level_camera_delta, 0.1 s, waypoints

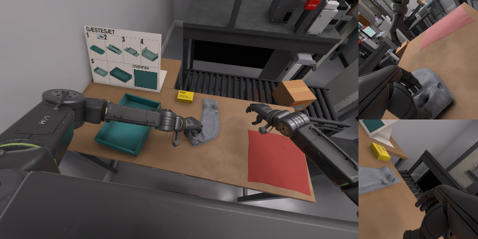R 331 580 363, -5 98 20, -22 -20 95, 47, tips 13 10 104, 18 69 105, 3 69 106, -11 69 102, -23 71 92. L 64 621 299, 11 99 4, -93 12 -35, 38, tips 13 -14 105, 17 -65 105, 3 -65 105, -11 -66 102, -23 -67 92. Base. Head 8 59. Camera 1472, 0 86 52, 100 0 0

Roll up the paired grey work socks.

R500500500500501500499t500500500i500500500m500499499r500500500l500500501 L498520496501500498499t500500500i500500500m500500500r500500500l500500500 B500499500
